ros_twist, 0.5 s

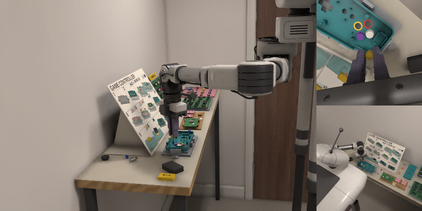R 599 126 76, 1 0 -100, -75 67 0, 14. Base. Camera 328 1249 483, 27 -93 -25, -96 -26 -6

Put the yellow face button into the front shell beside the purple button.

twist: {linear: {x: -0.034, y: -0.070, z: -0.025}, angular: {x: 0.00, y: 0.01, z: -0.41}}
gripper: {position: 0.012}
cmd_vel: {linear: {x: 0.000, y: 0.000}, angular: {z: 0.000}}
